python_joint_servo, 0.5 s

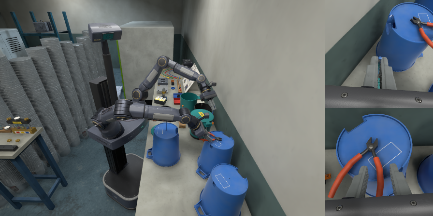R joints -3 54 29 61 138 -37 0, 721 8 272, 58 40 -71, 56 -83 -2, 35. L joints 5 30 -4 74 22 40 123, 673 245 325, 63 -38 -67, -50 -87 2, 3. Torso joints 588. Base. Camera 844 -719 908, -44 72 -54, 85 52 0
right.servo_j([-0.056, 0.947, 0.508, 1.058, 2.416, -0.640, 0.008])
right.gripper.move(0.035)
left.servo_j([0.080, 0.523, -0.065, 1.284, 0.387, 0.690, 2.153])
left.gripper.move(0.003)
torso.move(0.588)
base.move(0.000, 0.000, 0.000)

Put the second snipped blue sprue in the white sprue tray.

right.servo_j([-0.039, 0.972, 0.509, 1.070, 2.407, -0.611, -0.003])
right.gripper.move(0.000)
left.servo_j([0.239, 0.366, -0.132, 1.387, 0.422, 0.763, 2.089])
left.gripper.move(0.000)
